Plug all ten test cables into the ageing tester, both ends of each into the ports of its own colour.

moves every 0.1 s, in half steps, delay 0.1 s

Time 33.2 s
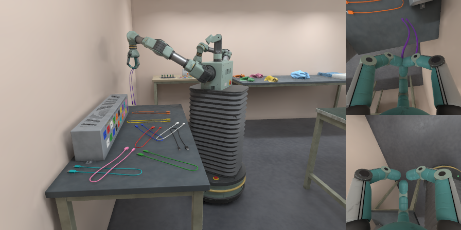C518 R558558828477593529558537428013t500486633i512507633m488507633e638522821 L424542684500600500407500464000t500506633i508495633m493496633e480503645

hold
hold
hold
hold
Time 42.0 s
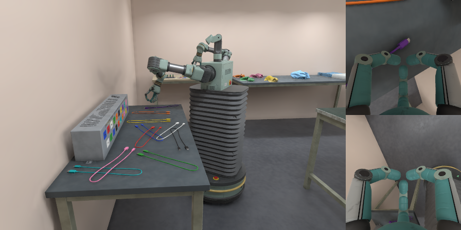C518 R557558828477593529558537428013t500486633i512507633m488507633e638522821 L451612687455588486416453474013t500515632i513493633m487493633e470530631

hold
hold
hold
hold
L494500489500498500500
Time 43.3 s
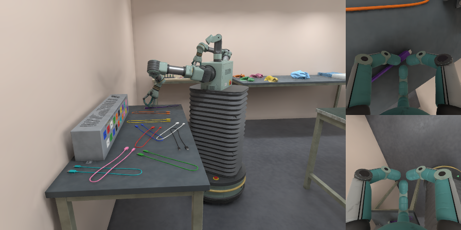C518 R558558828477593529558537428013t500486633i512507633m488507633e638522821 L447619682454587484418451471013t500515632i513493633m487493633e469535629

L502516498
L500510498
hold
hold
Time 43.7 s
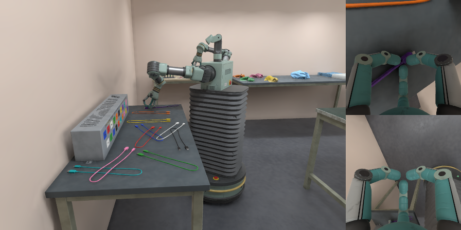C518 R557558828477593529558537428013t500486633i512507633m488507633e638522821 L447622682454587484418451471013t500515632i513493633m487493633e469537629

Lt500496500i496502500m504502500
L504498499t500495500
Lt500495500i496503500m504503500
Lt500496500i495503500m505503500
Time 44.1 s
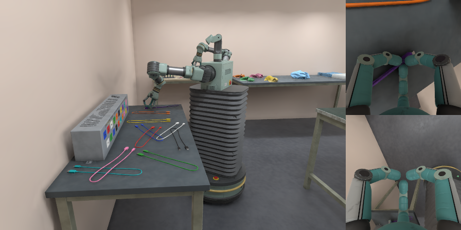C518 R558558828477593529558537428013t500486633i512507633m488507633e638522821 L447622682454587484418451471006t500511632i509495633m491494633e469537630

Lt500496500
Lt500496500i500500499m501500499
Lt500495500
Lt500495500
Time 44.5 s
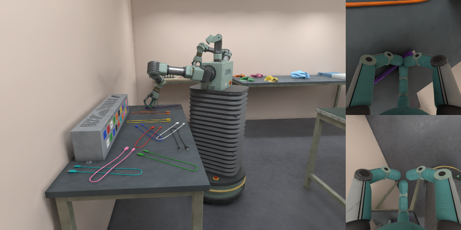C518 R558558828476593529558537428013t500486633i512507633m488507633e638522821 L447622682453587484418451471003t500508632i509495633m491495633e469537630

hold
Lt500496501
Lt500496501m500501500
Lt500497498i494504496m505504496
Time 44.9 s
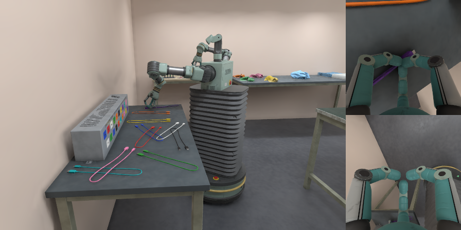C518 R558558828477593529558537428013t500486633i512507633m488507633e638522821 L447622682453587484418451471001t500503632i509494633m491493633e469537630

Lt500490492i485510487m515510487
Lt500484485i477514478m523515477
L502500498t500483484i477514476m523515475
L504500497
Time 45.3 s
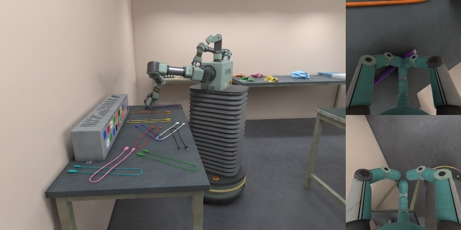C518 R557558828477593529558537428013t500486633i512507633m488507633e638522821 L447622682454587484418451471000t500502631i508495632m493495632e469537630

L504502499
Lm523514476
hold
L502500498
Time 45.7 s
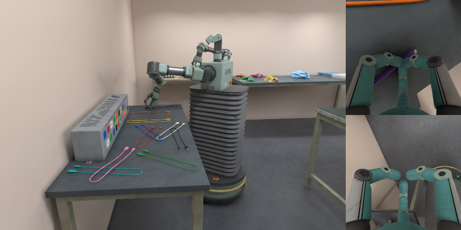C518 R558558828477593529558537428013t500486633i512507633m488507633e638522821 L447622682453587484418451471000t500503631i508495632m493495632e469538630

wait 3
L502498498
L502496498
L502494498
hold
L500492498
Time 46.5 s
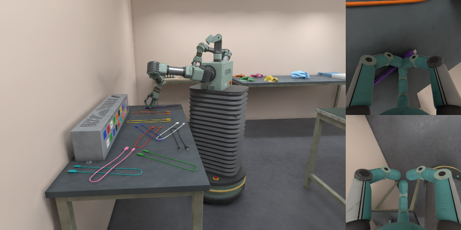C518 R557558828477593529558537428013t500486633i512507633m488507633e638522821 L447622682454587484418451471000t500503631i508495632m493495632e469537630

L500488498e501490504
L502480498
L502474498
L502468500
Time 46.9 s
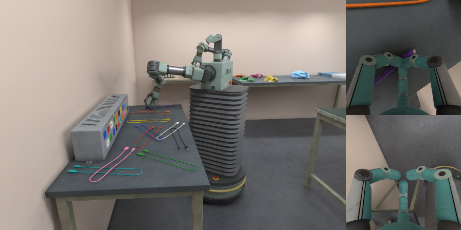C518 R557558828477593529558537428013t500486633i512507633m488507633e638522821 L447620682454587484418451471000t500503631i508495632m493495632e469535630

L500464500
L502468498
L502474498
L502484498
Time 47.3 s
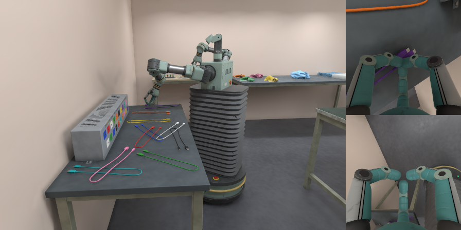C518 R558558828477593529558537428013t500486633i512507633m488507633e638522821 L447615682454587484418451471000t500503631i508495632m493495632e470532628

hold
hold
hold
hold
hold
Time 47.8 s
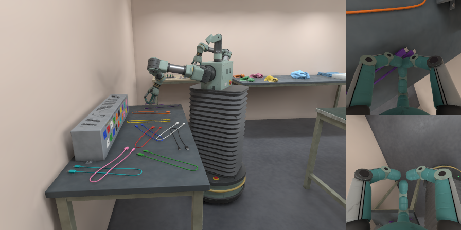C518 R557558828477593529558537428013t500486633i512507633m488507633e638522821 L447614682454587484418451471000t500503631i508495632m493495632e470532628

L501478492500504502500
L499458480498508502500
L493450450499512504500
L488458417499516504500
L483474389499516504500
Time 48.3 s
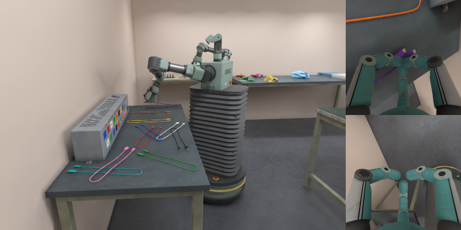C518 R557558828477593529558537428013t500486633i512507633m488507633e638522821 L447609680452586485417450475000t500503631i508495632m493495632e472528624

L481486375497518505500
L474498374497518505500e561552358
L465508380497518506500e566574366
L448522400499516506500e556578397
